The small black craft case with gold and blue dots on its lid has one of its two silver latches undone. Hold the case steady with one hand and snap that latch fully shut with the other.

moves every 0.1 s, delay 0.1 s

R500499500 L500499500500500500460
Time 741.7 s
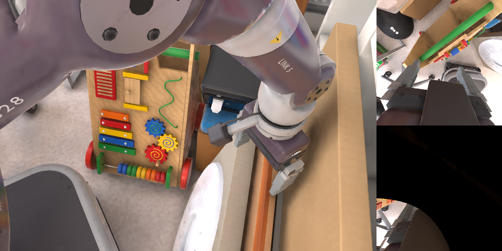C556 R530633312500600500549500413094e487526286 L451628406500600501549501413094e423516374

R497493502503500496500 L512494498501502499460
R492484507507499490500 L531486494503505497460
R489478511510499485500 L544480492504507495460
R489480513511498484460 L549480492504507495460
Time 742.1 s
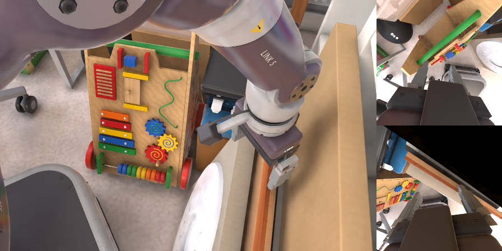C556 R528629314509599506550501413094e484522285 L460625405503600503545502411038e425515372

R489485516511498485460 L551483492504506495477
R489489519511497485460 L552486492504505494500
R489491523512496486460 L552489493503505493500
R488493527513495486460 L553491493503505493500
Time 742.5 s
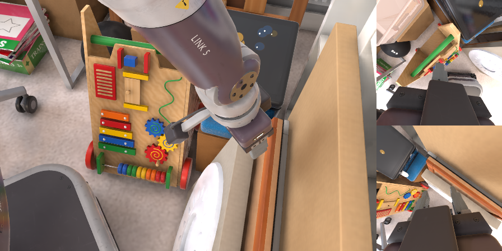C556 R523623321530593523554503416054e474513283 L481618402510599509538504408000e431516367

R487497531513495487460 L554494494503504493500
R485500535514495487500 L555497494503503493500
R485504540514495488460 L554500495503503493500
R486507545515495488484 L553502495503503493500
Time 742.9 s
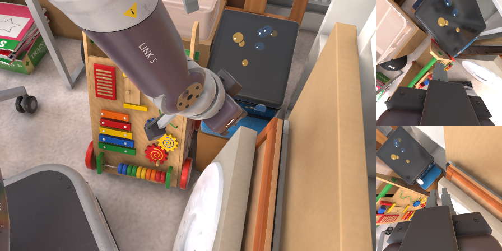C556 R518622334545579542560508421013e469514286 L504616400519597512533505406000e440522364

R487510549515496489500 L553505496503502493500
R487513551515498490500 L553508496502501492500
R489516552513500491500 L553511497502501492500
R490518551511502493500 L553513497502501493500
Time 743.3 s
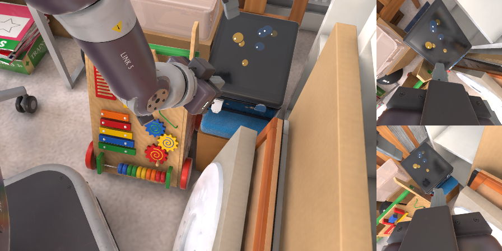C556 R513627355553562558565514425000e467525298 L526619398528595514531505405000e451535363

R493514538508502495500 L539510498502501494500
R496506518 L519505498
hold
hold
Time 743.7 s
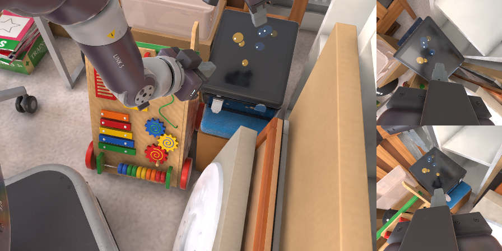C556 R510632368558553562564517425000e464536309 L539622398533593516531505405000e458551363

hold
hold
L499499500
L498498500
hold
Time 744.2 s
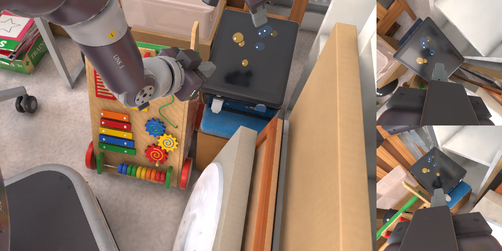C556 R510632368558553562564517425000e464537309 L539622398534593516531505405000e458551363

hold
hold
R499500500 L500499499
R499504500e502504502 L499503499e501506500
R500510499e502510502 L499510499e500512500
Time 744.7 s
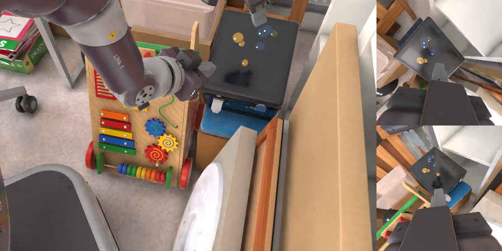C556 R510632368558553562564517425000e464537309 L539622398534593516531505405000e458551363

R500517499e502518501 L499517500e501518500
R500522500501500500500e502523502 L500522500e501522500
R499520500e502521502 L500520500e501521500
R500515499e501516500 L499515499e500517500
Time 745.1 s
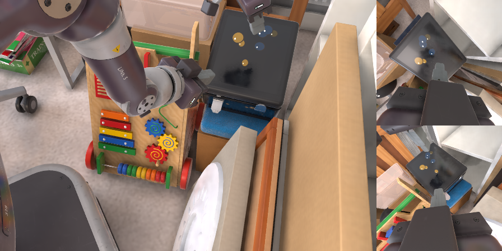C556 R510639368558553562564517425000e464543310 L539629398534593516531505405000e458557363

R500514499e500516499 L499514499e500517500
R500516499e500518500 L499516499e500519500
R499517500e500518500 L499517500e501520500
R499517500e500518500 L499516500e500519500
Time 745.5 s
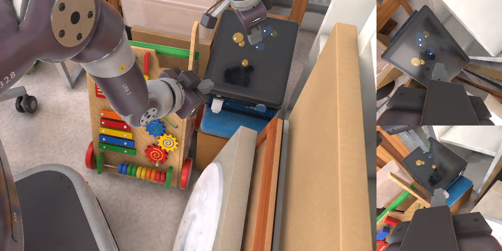C556 R510646368558553562564518425000e465551310 L539637398534593516531505405000e458564363

R500516500e500518500 L500516499e500519500
R500516499e501517500 L500516499e501519500
R500514499e501515500 L499514499e500517500
R499516500e500517500 L499515500e500518500
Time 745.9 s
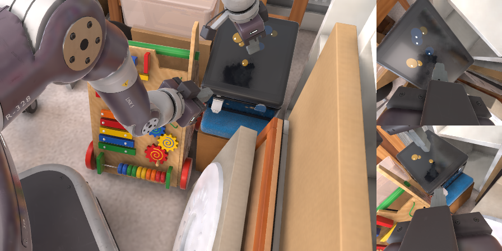C556 R510653368558553562564518425000e464558310 L539644398534593516531505405000e458571363

R500516500e500518500 L500516500e500520500
R500516500e500517500 L499516500e501519500
R500516499e501517500 L499516499e500518500
R499516499e500517500 L500515499e500518500
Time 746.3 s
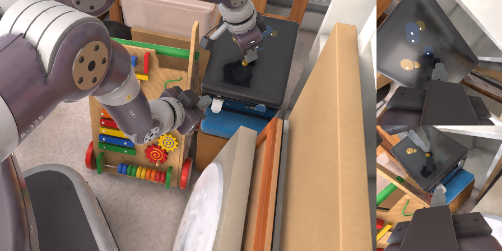C556 R510661368558553562564518425000e465565310 L539651398534593516531505405000e458579363

R499513500e500515499 L500514499e500518499
R500507500e499509498 L499513499e500516500
hold
R501500500
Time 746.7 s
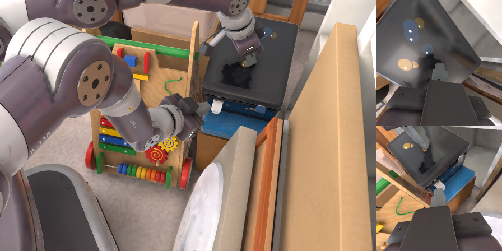C556 R510666368558553562564518426000e464571309 L539654398535592517531506405000e457583363

hold
hold
hold
R499513498
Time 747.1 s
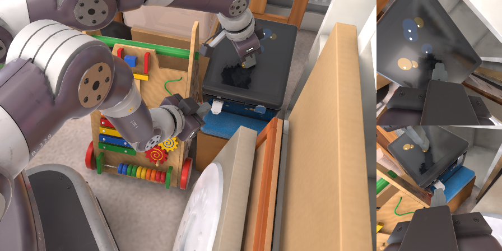C556 R510666368558553562564518425000e464571309 L539655398534593516531506405000e457584363

R498528498
R501539500
R505539504
R510531509
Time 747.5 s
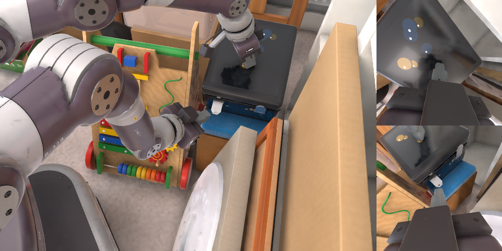C556 R510674367558553562564518425000e466579312 L539655398534593516531506405000e457584363

R513520514
R513510515
R511503512
R506493504
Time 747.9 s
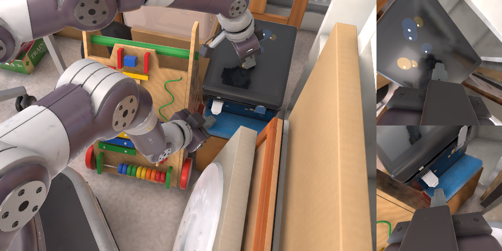C556 R515686373558553562564518425000e469591315 L539656398534593516531505405000e457584363

R502485498
R499480496
R499479497
R500481500
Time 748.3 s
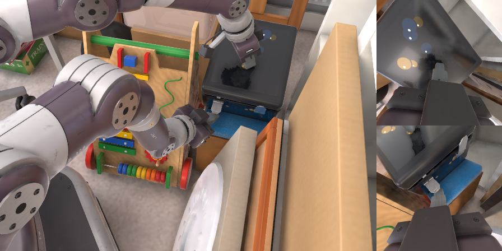C556 R517681373558553562564518425000e469587313 L539656398534593516531505405000e457584363

R501485502
R502488504
R502490506
R502492508
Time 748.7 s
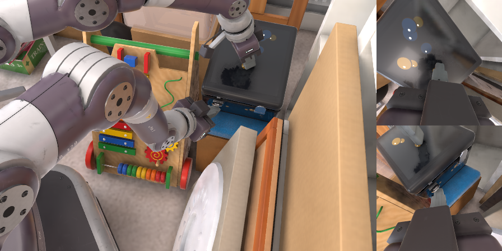C556 R517675373557553562564518426000e468581312 L539656398534593516531505405000e457584363

R502494508
R502496506
R502497505
R502497505
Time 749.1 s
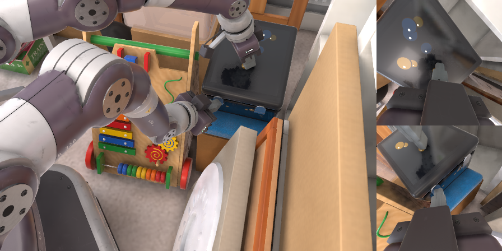C556 R518673376558553562564518425000e468580313 L539656398534593516531505405000e457584363

hold
hold
R501497503
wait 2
R496494493
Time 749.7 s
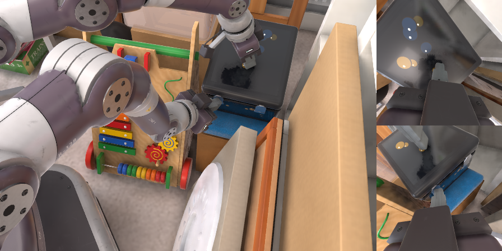C556 R518673377558554562564517425000e468580313 L539656398534593516531505405000e457584363

R490490483 L499500499
R483485476 L499493499
R480481474500500500540 L499482499500500500540
R479479475500500500540 L495466498500500500540
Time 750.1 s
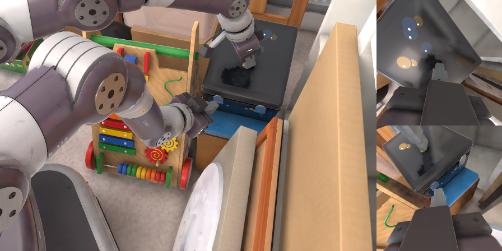C556 R514670371558553562564518426000e466575311 L539655398534593516531505405000e457584363

R480480476500500500540 L491454496500500500540
R481481477500500500540 L488447495500500500540
R483483479500500500540 L488449495500500500540
R490490487500500500515 L492467496500500500516
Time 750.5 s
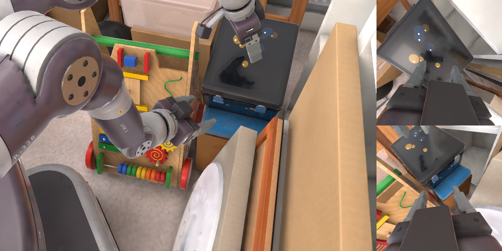C556 R506661361557553563564518426079e462565305 L536638396534593516531505405078e453571361

R496496495 L496487498
hold
hold
hold
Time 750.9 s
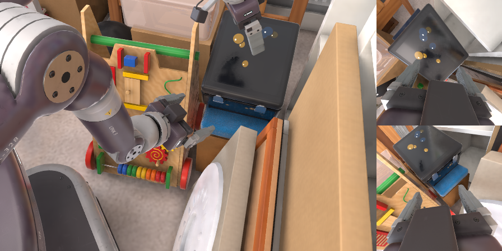C556 R503658358557553563564518426094e460561304 L534630396534593516531505405094e451566360

hold
R499499499
hold
hold
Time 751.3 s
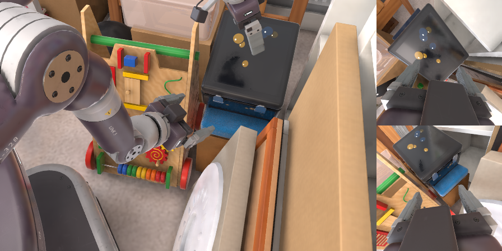C556 R503658358557553563564518426094e460561303 L534630396534593516531505405094e451566360

hold
hold
hold
hold
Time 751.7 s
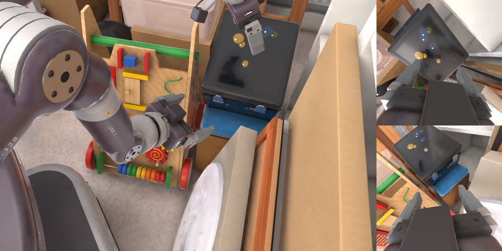C556 R503658358557553563564518426094e460561303 L534630396534593516531505405094e451566360

done
